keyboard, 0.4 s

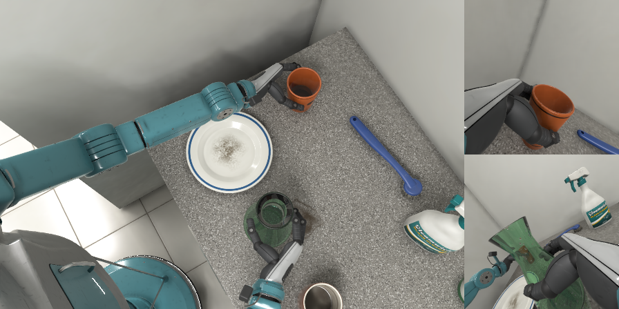R 78 956 151, -35 23 91, 93 0 36, 67, tips 15 7 124, 21 86 125, 4 92 125. L 171 1019 468, 88 43 -21, -23 0 -97, 64, tips 15 -6 124, 21 -85 125, 4 -85 125. Camera 1082, 0 96 29, 100 0 0

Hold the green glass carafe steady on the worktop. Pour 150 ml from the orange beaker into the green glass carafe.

R> thumb 0 -24 3 index 1 15 1 middle 0 9 1 L> f1 thumb -2 25 2 index 0 -17 1 middle -1 -9 1
